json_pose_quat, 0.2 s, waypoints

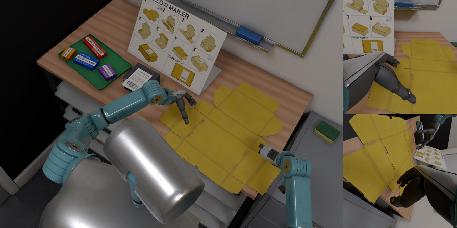R 617 -219 825, 52 -16 -84, 16 98 -9, 45, tips 15 17 124, 21 77 126, 4 77 125. L 605 144 837, 2 -64 -77, -93 -29 22, 96, tips 15 12 123, 21 -106 124, 4 -106 125. Base. Camera -116 -184 1991, 48 28 -83, 55 -83 4
{"right": {"position": [0.617, -0.219, 0.825], "rotation": [0.275, 0.064, 0.957, -0.064], "gripper": 0.045, "thumb": [0.015, 0.017, 0.124], "index": [0.021, 0.077, 0.126], "middle": [0.004, 0.077, 0.125]}, "left": {"position": [0.605, 0.144, 0.837], "rotation": [0.276, 0.778, -0.528, 0.202], "gripper": 0.096, "thumb": [0.015, 0.012, 0.123], "index": [0.021, -0.106, 0.124], "middle": [0.004, -0.106, 0.125]}, "base": [0.000, 0.000, 0.000]}

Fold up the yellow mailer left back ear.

{"right": {"position": [0.635, -0.234, 0.804], "rotation": [0.271, 0.068, 0.958, -0.063], "index": [0.021, 0.076, 0.126], "middle": [0.004, 0.078, 0.125]}, "left": {"position": [0.626, 0.152, 0.817]}}
